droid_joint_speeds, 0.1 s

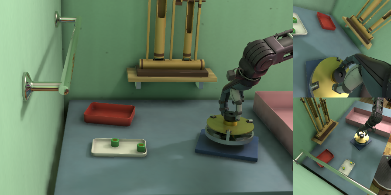R joints 111 69 -123 134 58 -78 98, 408 -251 903, -12 7 -99, 87 -47 -15, 45, tips 12 10 105, 20 68 105, 5 68 105, -9 34 55, -18 33 50. Torso joints 613. Base. Camera -118 772 1373, 59 -72 -36, -76 -64 4

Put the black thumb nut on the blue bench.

[0.79, -1.09, -1.06, -0.34, 1.01, -0.04, 2.34, 0.44, 0.000, 0.000, 0.000, 0.000, 0.000, 0.000, 0.000, 0.000, 0.000, 0.000, 0.000, 0.000, 0.000, 0.000, 0.000, -0.008, 0.000, 0.000, 0.00]
